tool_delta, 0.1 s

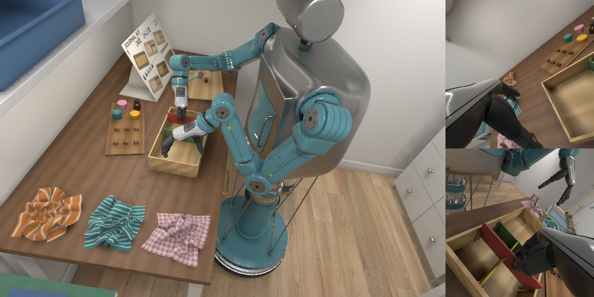R -64 769 951, 5 100 6, 3 5 -100, 0, tips 14 40 125, 18 54 125, 3 52 124. L -34 673 652, 1 100 0, 99 -1 15, 96, tips 15 12 123, 21 -106 124, 4 -106 125. Base. Camera 853, 10 70 71, 99 -14 0

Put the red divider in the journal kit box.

R500500506500500500500t498523490i501485493m502490495 L500500500
